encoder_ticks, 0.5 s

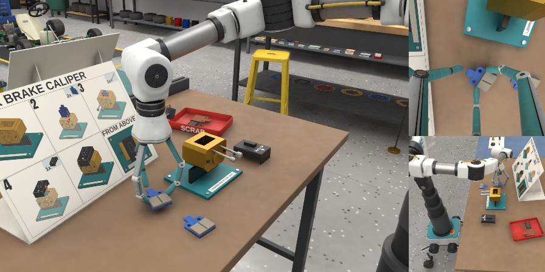R joints 85 10 -104 71 -92 73 84, 543 81 32, 1 0 -100, -93 37 -1, 56, tips 0 -41 199, 27 14 200, -28 15 200. Torso joints 388. Base. Camera 74 613 527, 48 -76 -44, -84 -54 2
3014,2157,860,2855,1004,2880,3008,56,0,-41,199,27,14,200,-28,15,200,388,0,0,2048

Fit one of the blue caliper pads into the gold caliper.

3176,2265,878,3108,942,2928,3015,41,0,-41,199,5,12,195,-6,12,194,389,0,0,2048
